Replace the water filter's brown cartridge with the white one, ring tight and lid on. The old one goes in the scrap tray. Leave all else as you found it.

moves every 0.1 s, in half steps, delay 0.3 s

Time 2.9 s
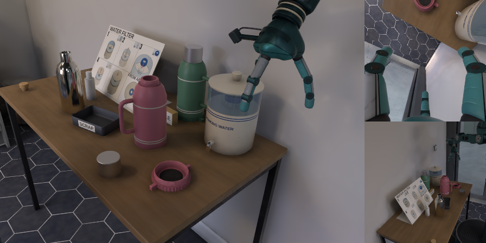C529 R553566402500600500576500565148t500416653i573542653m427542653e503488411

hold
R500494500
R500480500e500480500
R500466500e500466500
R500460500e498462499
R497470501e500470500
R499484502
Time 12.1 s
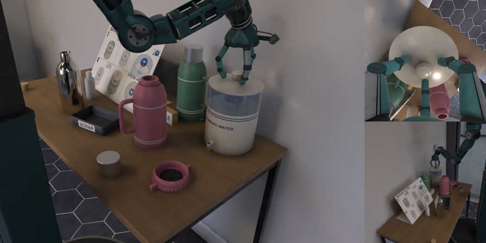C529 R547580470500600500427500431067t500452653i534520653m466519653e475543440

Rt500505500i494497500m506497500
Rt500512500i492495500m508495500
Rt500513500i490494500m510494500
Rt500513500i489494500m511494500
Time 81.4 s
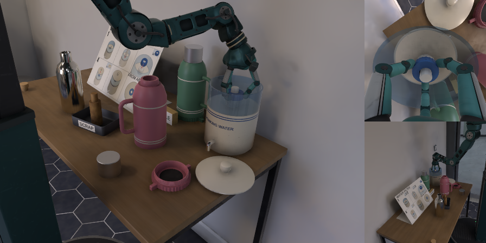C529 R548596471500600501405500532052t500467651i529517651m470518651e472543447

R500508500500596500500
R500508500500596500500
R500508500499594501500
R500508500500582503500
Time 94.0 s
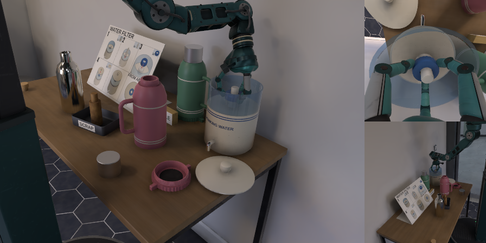C529 R548596471498599512479487597052t500466651i531518652m471517651e486530453

R499498504501618499500
R500498506501618499500
R501498504501620499500
R501500504501620499500
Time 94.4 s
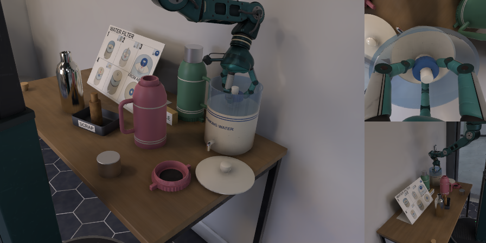C529 R548597471507599510560488579052t500466651i531518652m471517651e496519455

R504500504501620499500
R504500504501620499500i468481484m530484485
R504500504501620499500
R506500503501620499500
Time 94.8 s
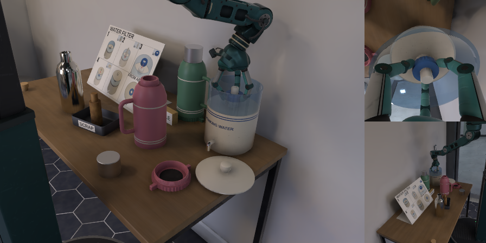C529 R547597471513599500599487506052t500466651i531518652m471517652e499516451

R506500503500620497500
R506500503500620497500
R506500500500620497500i469481484m530484485
R506500500500620497500m530484485
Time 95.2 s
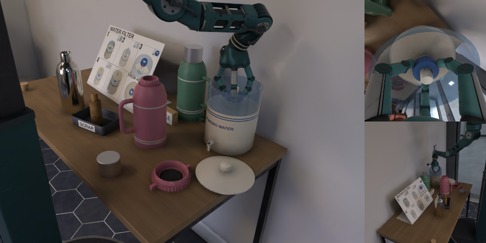C529 R547597471508599490569488429052t500466651i531518652m471517652e493526446

R504500499499620499500m530484485
R504500499499620499500m530484485
R504500499500616500500i468481483m530484485
R503498497501594499500m530484485
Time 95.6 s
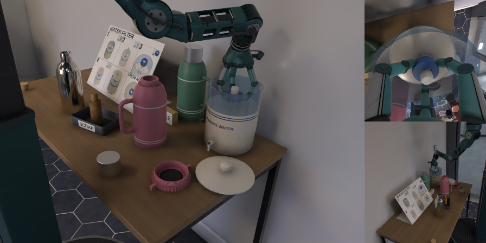C529 R548597471498599487490487401052t500466651i531518652m471517652e484536443

R501498499499568499500m530484485
R503498500499536499500m530485485
R503498500500514500500m530485485
R501498499500502500500m531485485
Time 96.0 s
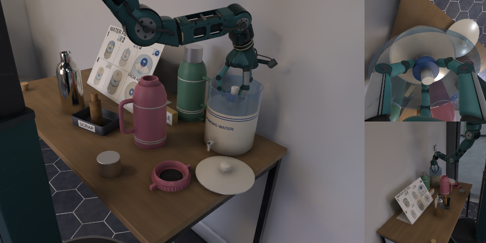C529 R548597471490599493423487438052t500466651i531518652m471517652e478540443

Ri468481483m531485485
Rt500518494i475485489m524488490
Rt500506499i491495498m509496498
Rt500499500i500500501m499500500
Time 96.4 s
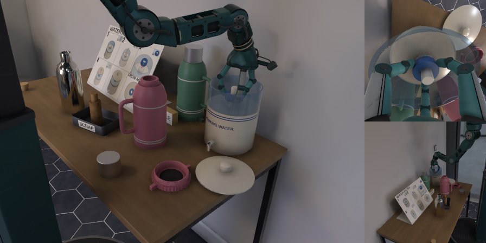C529 R548597471489599494413488452052t500466651i531518652m471517652e477540444

R501498499499496501500t500499500i501501500
R500500500499492501500t500498499i501501499m499501499
R499502501501472501500i502501499m499500499
R497502500501450501500t500495500i504502500m496502500
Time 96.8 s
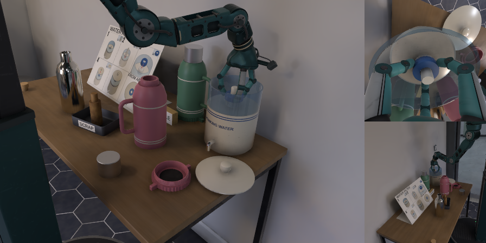C529 R548597471489599494413488452054t500465652i532518652m470518652e477540444

R497500500500420500500t500494501m495503500
R497500500499396501500t500494502
R499500501499384501500t500497501m498501500
R501500501501382501500
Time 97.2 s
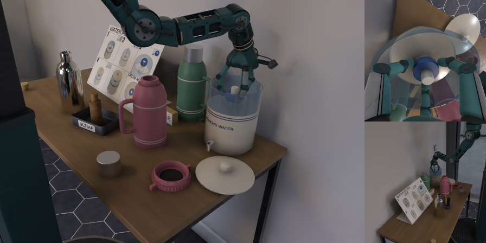C529 R548597471490599492424487437060t500463651i534520652m467519652e478540443

R500500500501382501500
R499500499500382500500
R497500500500382500500
R497500500501382501500
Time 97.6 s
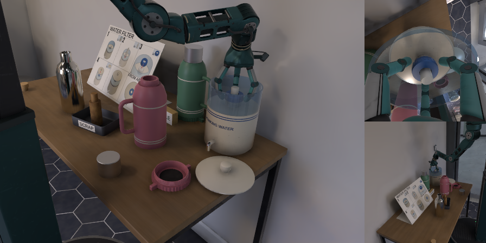C529 R548597471499599487491487401068t500458653i536521652m463521652e484536443

R500498500499382501500
R500498500499382501500
R500500500499382501500
R499500499500382500500
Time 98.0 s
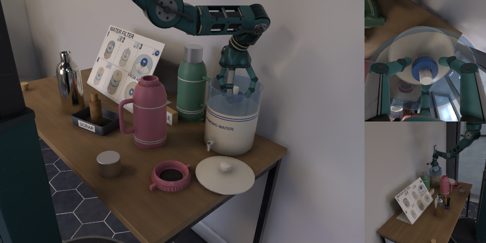C529 R548597471509599491569487429068t500458653i536521652m463521652e492527445

R499498499500382500500
R499498499500382500500
R500498500499382501500
R500500500499382501500
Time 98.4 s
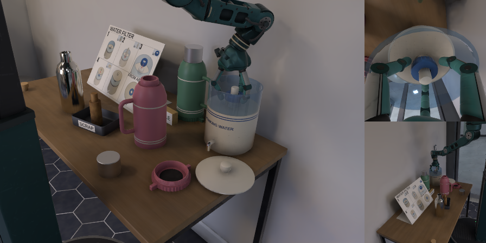C529 R548597471513599501599487505068t500458653i536521652m463521652e499516451

R501500501500382500500
R501500501500382500500
R501500501499382499500
R500500500499382499500
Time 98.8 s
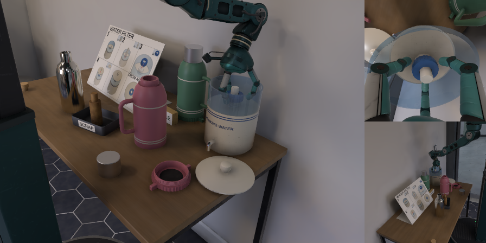C529 R548597471508599511561487578068t500458653i536521652m463521652e496518455

R500502500500382500500
R501502501500382500500
R500500503501382499500
R500500500501382499500
